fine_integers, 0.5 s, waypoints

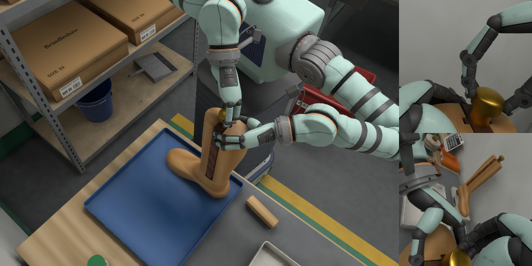R 406 231 396, 0 0 -100, 54 84 0, 26, tips 11 21 104, 18 59 105, 3 60 105. L 407 235 348, 16 -90 -41, -98 -17 1, 50, tips 13 -9 105, 18 -71 106, 3 -71 106. Camera 739 477 934, -39 -38 -84, -75 65 6
40561,23053,39616,-8775,-30143,10,2583,1060,2134,10406,1774,5939,10472,321,6014,10458,40695,23498,34837,16634,-13918,10771,4962,1288,-864,10454,1850,-7057,10551,328,-7115,10557

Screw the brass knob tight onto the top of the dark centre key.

40642,23175,39682,-11952,-29047,-4,2804,1130,1973,10397,1775,6107,10494,310,6174,10456,40647,23567,34799,16639,-13910,10785,3512,1538,-4654,9356,1778,-4500,10024,362,-5517,10167
